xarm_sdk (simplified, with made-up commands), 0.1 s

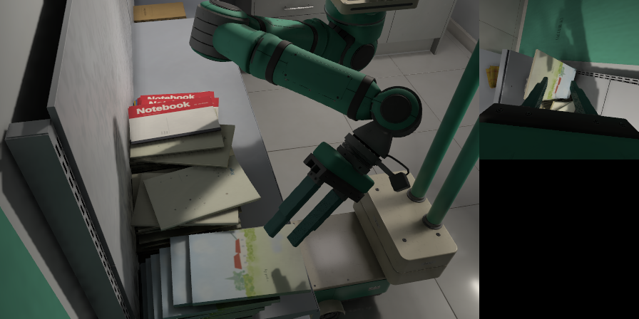R 376 540 176, 69 26 -67, 68 8 73, 58. Camera 538 948 802, -14 -68 -72, -98 19 1
arm.set_servo_cartesian([376.1, 540.2, 176.5, 132.8, -6.9, 104.0])
arm.set_gripper_position(388)

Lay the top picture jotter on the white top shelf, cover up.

arm.set_servo_cartesian([334.3, 538.7, 159.9, 131.8, -10.3, 102.7])
